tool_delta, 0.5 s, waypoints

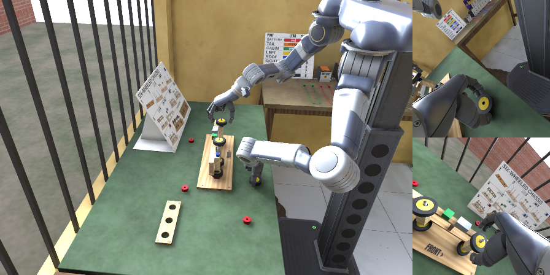R 74 636 1151, -3 100 0, -99 -3 10, 60, tips 15 9 125, 24 84 126, 7 84 125, -10 41 64, -21 39 59. L 201 759 914, 1 100 3, -35 3 -94, 43, tips 15 -14 124, 23 -72 125, 6 -71 125, -10 -40 64, -21 -39 58. Base. Camera 776, 1 53 85, 100 -1 0

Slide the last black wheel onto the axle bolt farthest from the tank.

R473510481500500494500t500500500i500500500m500500500r500499502l500500500 L485503462500499484485t500490499i499505499m500506499r500500494l501499495 B500500500
